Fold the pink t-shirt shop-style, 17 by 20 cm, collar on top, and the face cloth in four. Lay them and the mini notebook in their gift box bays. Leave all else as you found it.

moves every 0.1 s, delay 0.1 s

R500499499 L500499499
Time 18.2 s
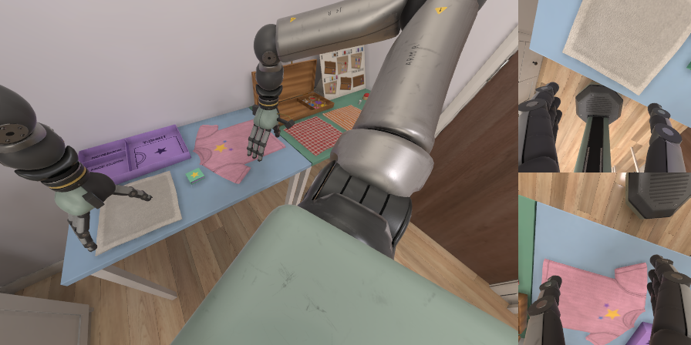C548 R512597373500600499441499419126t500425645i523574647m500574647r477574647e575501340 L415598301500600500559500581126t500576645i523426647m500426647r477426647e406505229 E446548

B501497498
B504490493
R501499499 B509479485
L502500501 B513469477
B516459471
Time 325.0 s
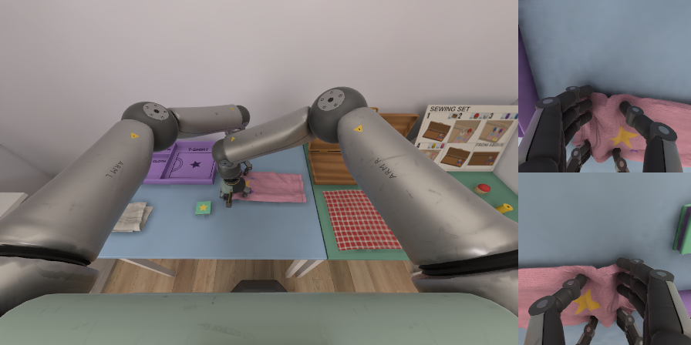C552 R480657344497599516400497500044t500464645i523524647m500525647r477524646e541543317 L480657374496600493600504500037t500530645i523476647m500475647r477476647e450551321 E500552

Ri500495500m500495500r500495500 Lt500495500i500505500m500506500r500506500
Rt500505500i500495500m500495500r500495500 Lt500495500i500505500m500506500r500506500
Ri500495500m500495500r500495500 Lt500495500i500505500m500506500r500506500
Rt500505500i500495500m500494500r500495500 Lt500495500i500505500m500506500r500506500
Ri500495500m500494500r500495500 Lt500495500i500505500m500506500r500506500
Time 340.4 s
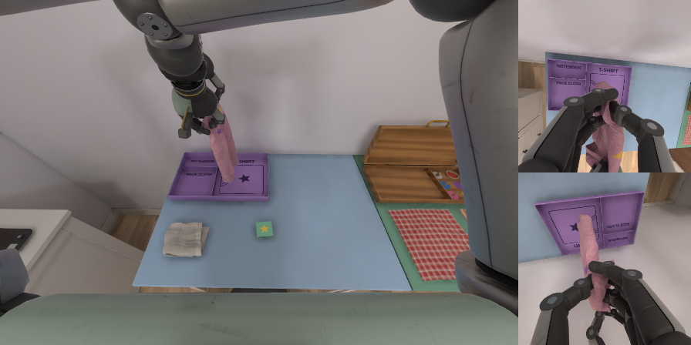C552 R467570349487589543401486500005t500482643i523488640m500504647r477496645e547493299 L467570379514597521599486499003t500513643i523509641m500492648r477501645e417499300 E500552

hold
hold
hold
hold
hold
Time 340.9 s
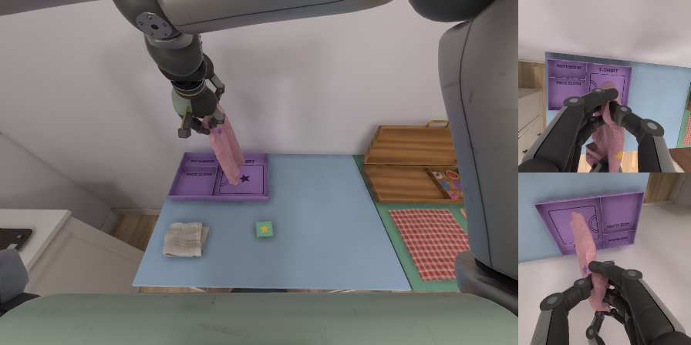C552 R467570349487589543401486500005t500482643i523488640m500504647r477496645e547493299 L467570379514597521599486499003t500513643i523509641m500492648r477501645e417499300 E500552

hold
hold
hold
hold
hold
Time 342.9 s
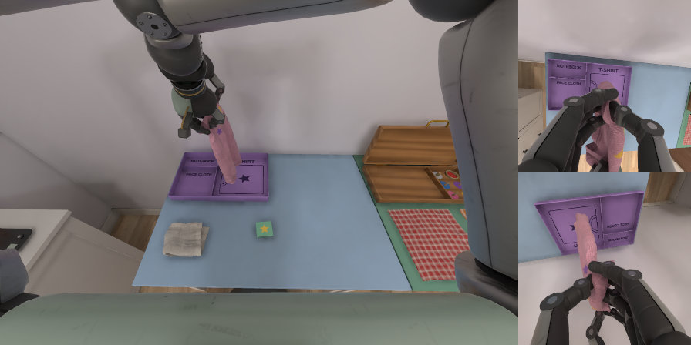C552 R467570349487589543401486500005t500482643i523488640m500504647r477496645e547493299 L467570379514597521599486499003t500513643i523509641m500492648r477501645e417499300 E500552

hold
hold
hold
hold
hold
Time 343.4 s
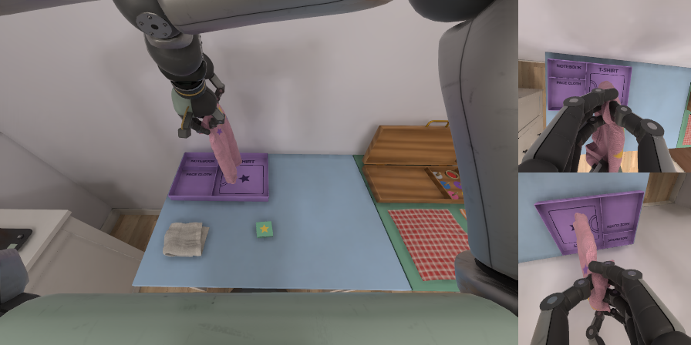C552 R467570349487589543401486500005t500482643i523488640m500504647r477496645e547493299 L467570379514597521599486499003t500513643i523509641m500492648r477501645e417499300 E500552

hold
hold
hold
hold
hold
R496501500 L496501501
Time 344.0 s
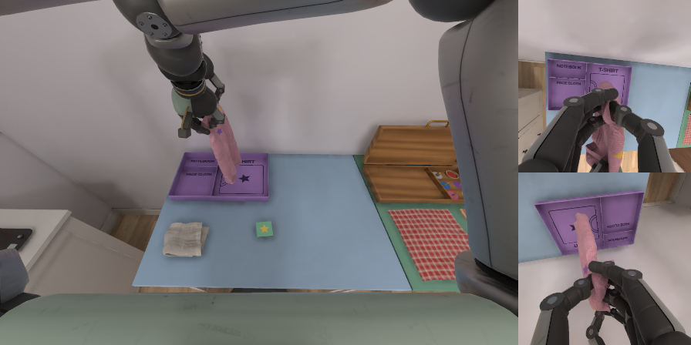C552 R467570349487589543401486500005t500482643i523488640m500504647r477496645e547493299 L467570379514597521599486499003t500513643i523509641m500492648r477501645e417499300 E500552

R490503501 L490503504
R485506503 L485506506
R483509503 L484509506
R486512502500501500500 L486513506
R490515501 L490516505
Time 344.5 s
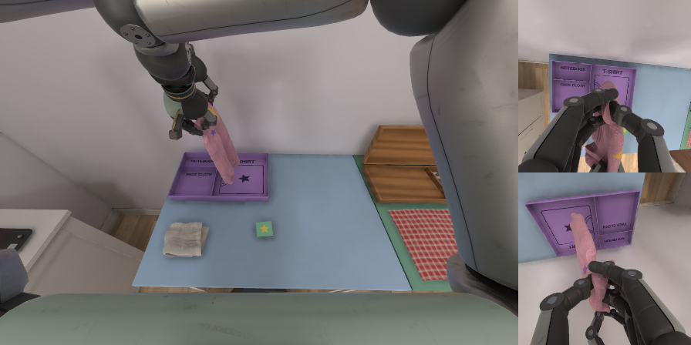C552 R459574351488590543401486501005t500482643i523488640m500504647r477496645e539497300 L460574381514597521599486499003t500513643i523509641m500492648r477501645e414501300 E500552

R494520501 L495520504501500500500
R498523500 L498523503
R501523499 L502523503500500500500
R505521498 L506521502
R513519498e509506507 L513519501500500500500
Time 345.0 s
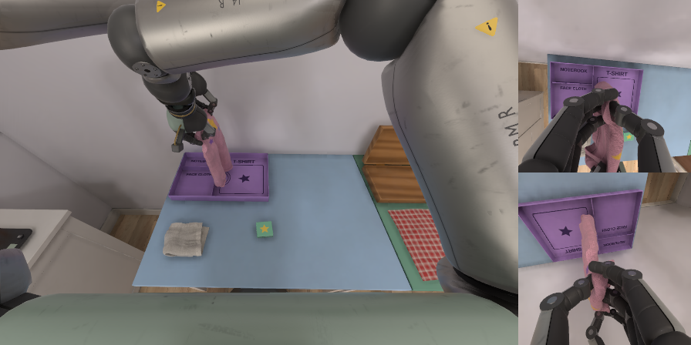C552 R458585352488589543401486501005t500482643i523488640m500504647r477497645e537503303 L459585383514597521599486499003t500513643i523509641m500492648r477501645e412507303 E500552

R520517498499500500500 L519517500500500500500
R523515498 L523516500
R523516498499500500500 L523516500499500500500
R521517498 L521516501
R519516498498500500500 L520516501499500500500
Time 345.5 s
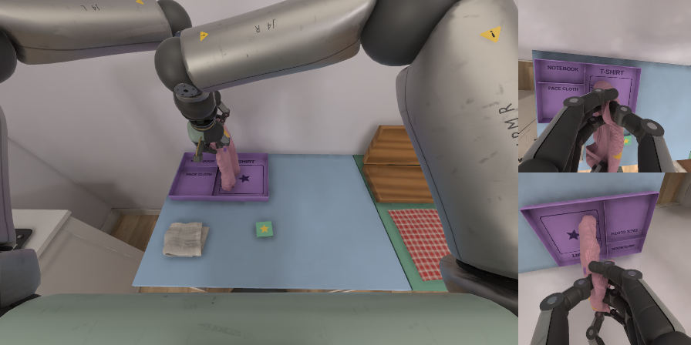C552 R469594352488590542401486501005t500482643i523488640m500504647r477496645e546505307 L469594383514597519599486499003t500513643i523509641m500492648r477501645e417511307 E500552

R519516497 L519516500
R520517498 L520516500499500500500
R521516498499501500500 L520516500
R521516498498500500500e515506505 L521516501499500500500
R520516498498500500500 L520516501
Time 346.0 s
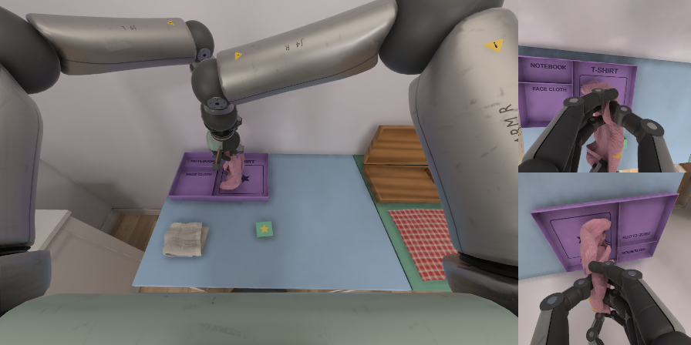C552 R479603352487591539401486501005t500482643i523488640m500504647r477496645e555509311 L479603383514598516599487498003t500513643i523509641m500492648r477501645e425516312 E500552

R520516498 L519515500499499500500
R519517497499500500500 L519516500
R519517498498500500500 L520516500499500500500
R519517498 L520516500
R519517498499500499500 L519516500499500501500
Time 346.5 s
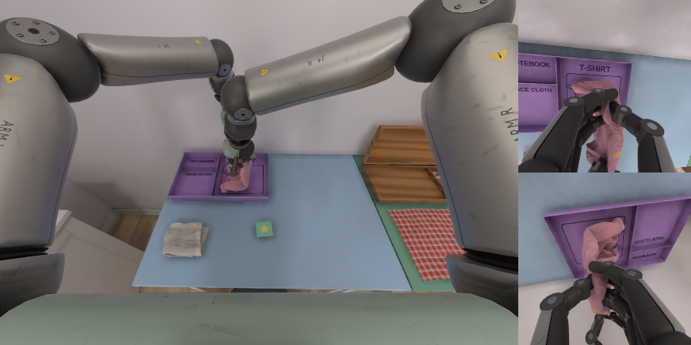C552 R488612352487592537401486501005t500482643i523488640m500504647r477496645e563513313 L489612383513598514599487499003t500513643i523509641m500492648r477501645e434521316 E500552

R519517497499500499500 L519516500
R519517497498500499500 L519516500
R520517498e511507502 L518517500499500501500
R519518498499500499500e510507502 L518516500
R519518498499500499500 L519516500499500501500
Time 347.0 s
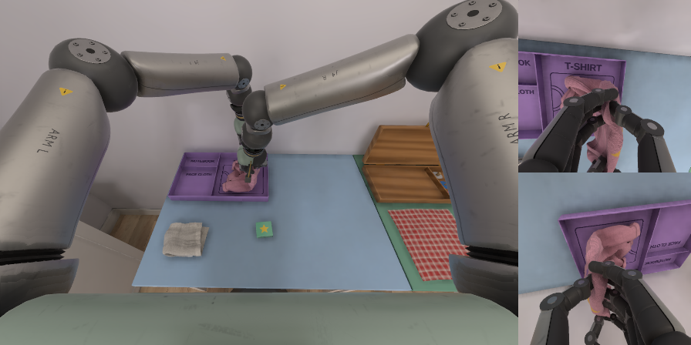C552 R498621352488593534401487501005t500482643i523488640m500504647r477496645e570516314 L498621383511599511599489498003t500513643i523509641m500492648r477501645e445527318 E500552

R519517497498500499500 L519516500
R517516498 L517515499499500500500
R515515498499500499500 L514513499
R512512497 L511511500
R509508497499501499500 L508508500500500501500
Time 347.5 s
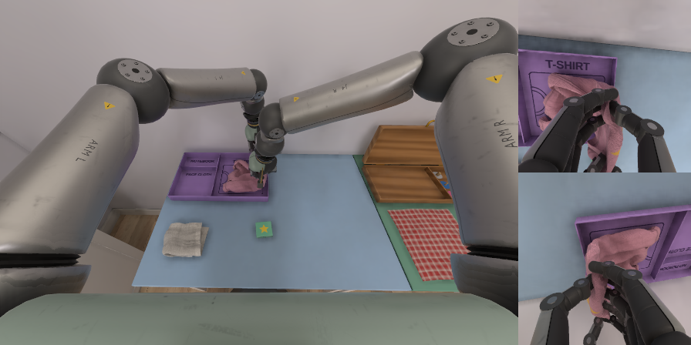C552 R506629352489594532401489501005t500482643i523488640m500504647r477496645e576521315 L507629383511599510599489498003t500513643i523509641m500492648r477501645e454534319 E500552

R505505497 L504504500
hold
hold
L499499499
hold
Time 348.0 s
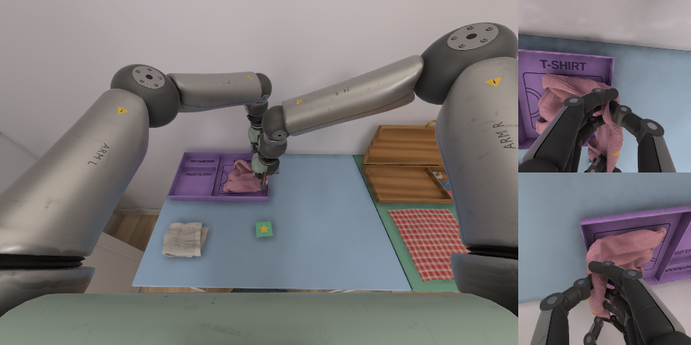C552 R507630352490594532401489501005t500482643i523488640m500504647r477496645e576522315 L508630383510599509599490498003t500513643i523509641m500492648r477501645e457535319 E500552

hold
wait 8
R497497498500500500500 L496495500
R493493498501500501500 L492491500501499500500
R489488497 L488487500
R486485497501500502500 L485484499501500501500
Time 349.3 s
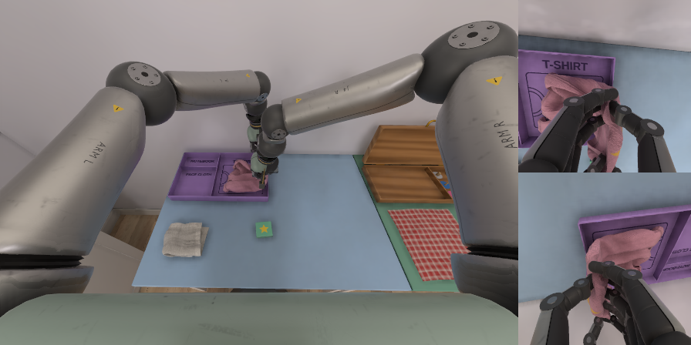C552 R506628352489594533401488501005t500482643i523488640m500504647r477496645e575520315 L506628383510599510600490499003t500513643i523509641m500492648r477501645e453532319 E500552

R484482498501500503500 L483481500501500501500
R483481498501500503500e492491498 L482480500502499501500
R482480498501501503500 L481479500502499502500
R482480497501501503500 L481479499
R482480497501500503500 L481479500501500501500
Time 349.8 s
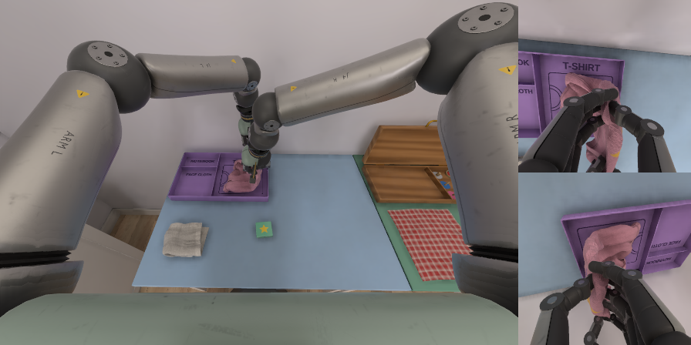C552 R497618352484593534401483501005t500482643i523488640m500504647r477496645e572516314 L497618383507599512600493499003t500513643i523509641m500492648r477501645e445525317 E500552

R482480498501500503500 L482479500501500501500
R482479498501501503500 L482478500501500501500
R482479497502501502500m500482492 L482478500502499502500
R482479497502500502500 L482479500502499502500
R483480497501500502500e489491496 L482479499502500502500
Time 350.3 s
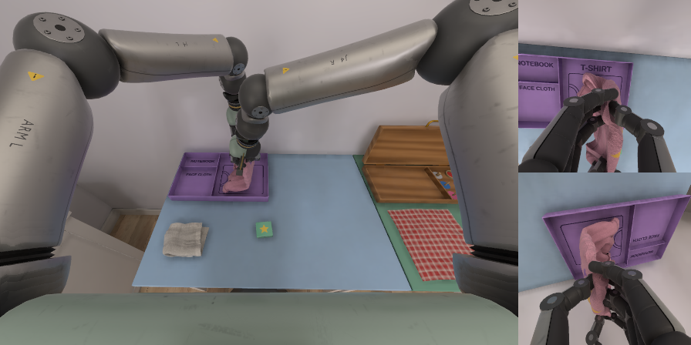C552 R487607352480591537402478501005t500482643i523488640m500504647r477496645e568512312 L488607383505599515600495499003t500513643i523509641m500492648r477501645e438517315 E500552

R483479498501501502500t500520491e488489495 L482478500502500503500
R482478497502501501500 L482477500501500504500
R483477497502501501500 L483477500501500504500
R483477497 L483477500502499504500
R483477497501500501500 L483477500502499504500
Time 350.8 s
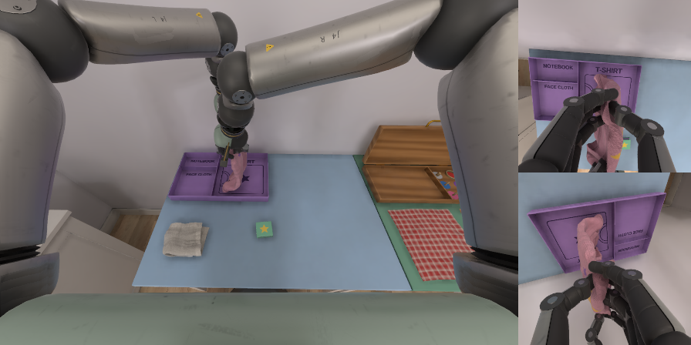C552 R478596352478589539403476501005t500482643i523488640m500504648r477497645e562506309 L478596383500599517600501498003t500513643i523509641m500492648r477501645e435509311 E500552

R483478497502500502500 L483478499502500503500t500479489
R482479497502501502500 L483478499502500503500
R482480496 L482479500502500504500
R481480496502501501500 L482481500502500504500
R481482497 L481482500502499504500
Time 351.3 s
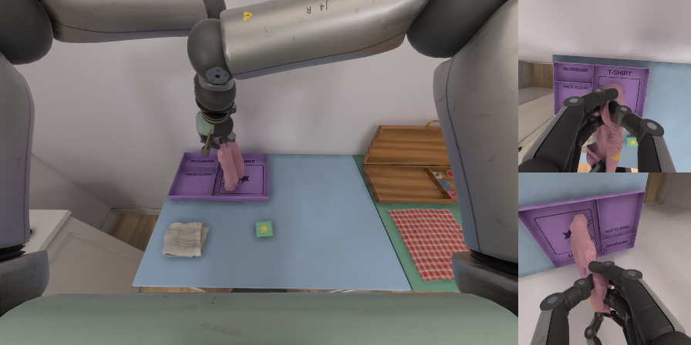C552 R469585352476588542404474501005t500482643i523488640m500505648r477497645e555502307 L469585383493598520600507498003t500513643i523509641m500492648r477501645e432503307 E500552

R480484496501500502500e483494494 L480483500502499504500m500520491
R479484497501500503500 L479485500501500503500
R478485496501501503500 L477485500501500503500
R476486496500501503500 L476486500501500504500
R475487496500500503500 L475487500501499504500
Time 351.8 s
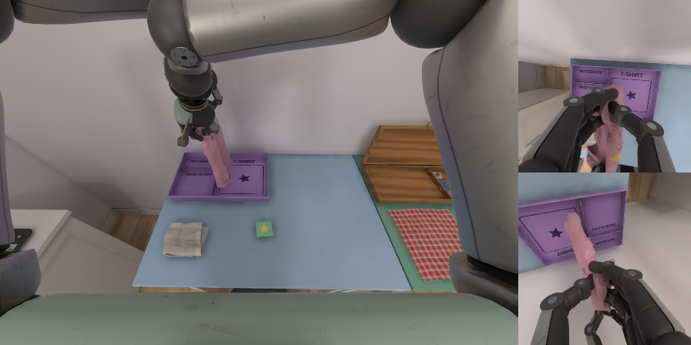C552 R457577351473586543405470501005t500482643i523488640m500505648r477497646e547500304 L457577383488597522599513498003t500513643i523509641m500492648r477501645e428498303 E500552

R475488495500500504500 L475488500500499504500
R475491496500500504500 L475491500500500504500e498495496
R475495496500500503500 L476494500501500503500e495496496
R472500495501500502500 L473500500
R471505495 L471505500
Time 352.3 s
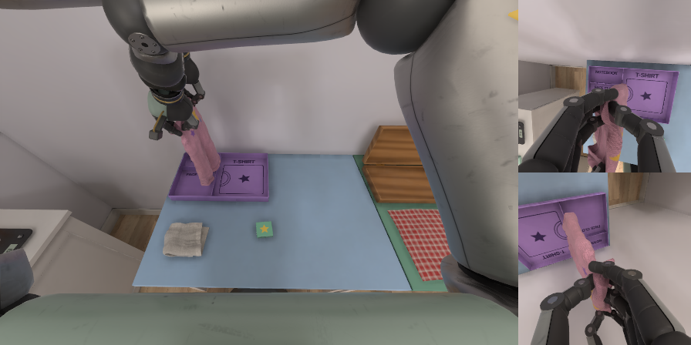C552 R443573351468585543406465501005t500482643i523488640m500505648r477497646e536501302 L444573383482596522598519499003t500512643i523509641m500492649r477501645e423496300 E500552

R478511496 L478510500
R489515497 L489514501
R503517497500500500500e498507503 L503518501
R514516498 L514517501
R522512497500500499500 L523513501501500499500
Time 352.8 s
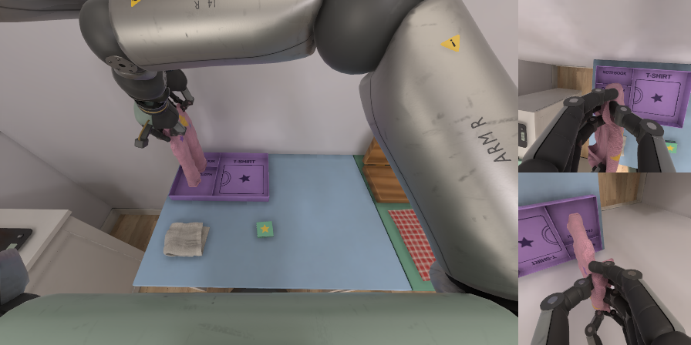C552 R438580351468584543406465501005t500482643i523488640m500505648r477497646e534505303 L438580383482596521598519499003t500512643i523509641m500492649r477501645e420499301 E500552

R527509497500501497500 L528508501501500497500
R527507498500501497500 L527507501500500496500
R526507498500500497500 L526508502500500496500
R526509498500500497500 L527508502501500495500
R526509498500500497500e515498503 L527509501501499495500
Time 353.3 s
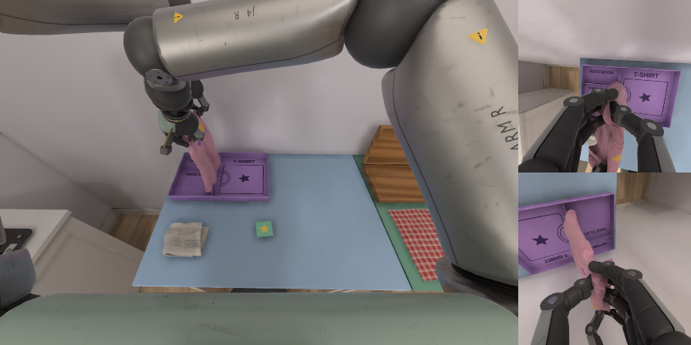C552 R450585351472586544405469501005t500482643i523488640m500505648r477497646e543505306 L451585383487597521599513498003t500512643i523509641m500492648r477501645e423502304 E500552

R526509497500500497500 L526509501501499495500
R526509497499500497500 L525509501500500495500
R526510497499500497500 L525510501500500495500
R525511498499500497500 L526511501500500495500
R525511498499500497500 L526511501500500495500
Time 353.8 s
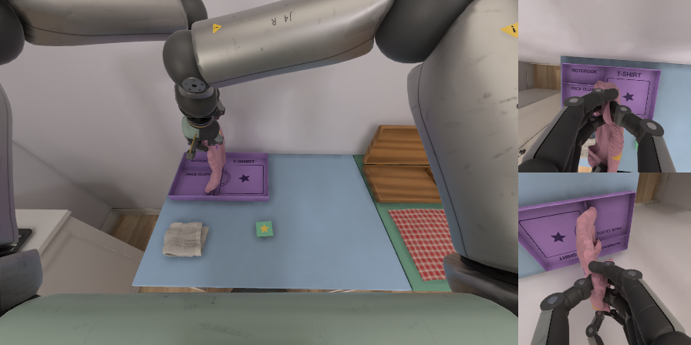C552 R464590351476587543404474500005t500482643i523488640m500505648r477497646e552504308 L464590383496598521600504499003t500512643i523509641m500492648r477501645e426506308 E500552

R525511497499500497500 L525510501499500495500
R526511497499500497500e514500502 L525510501499499495500
R526511497498500497500 L526511501499500495500
R523510497498500497500 L524510501499500496500
R521510498498500498500 L520509501499499496500
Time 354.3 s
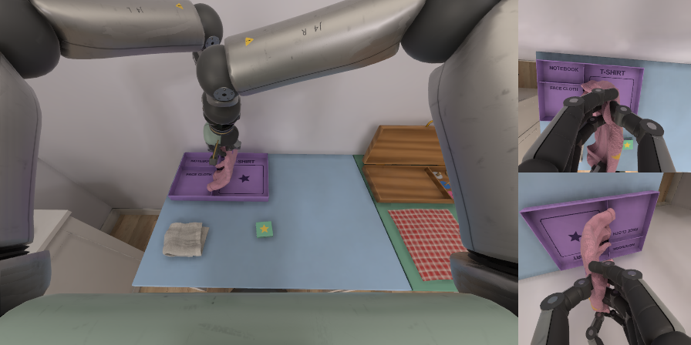C552 R477596351480589541402478501005t500482643i523488640m500505648r477497646e560505309 L477596383504598518600496498003t500512643i523509641m500492648r477501645e431511311 E500552

R517508498498500498500 L516507501499500496500
R512506497 L512506501
R506503497 L507502501
L503500500500499499500
R501500497
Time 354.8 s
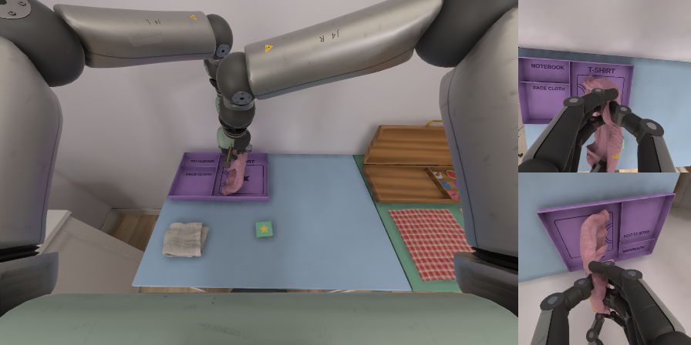C552 R483599352482590539402480501005t500482643i523488640m500505648r477497646e564506310 L483599383508598516600492498003t500512643i523509641m500492648r477501645e433513312 E500552

hold
hold
hold
hold
hold
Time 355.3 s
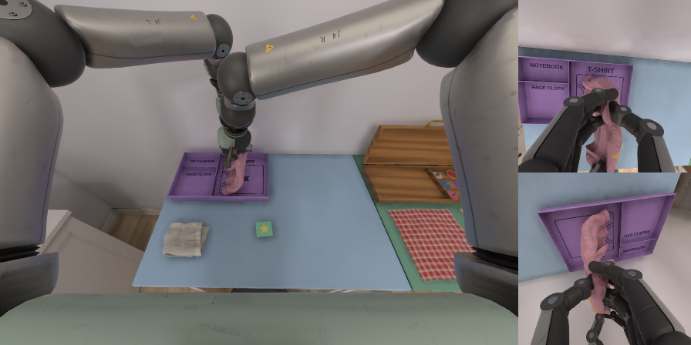C552 R483599352482590539402481501005t500482643i523488640m500505648r477497646e564506310 L483599383509598516600491499003t500512643i523509641m500492648r477501645e433513312 E500552

hold
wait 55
R503503497 L503503500
R506508497499500499500 L506507500
R509512497 L509511501500500500500
R512515497499500498500 L512514501499500499500
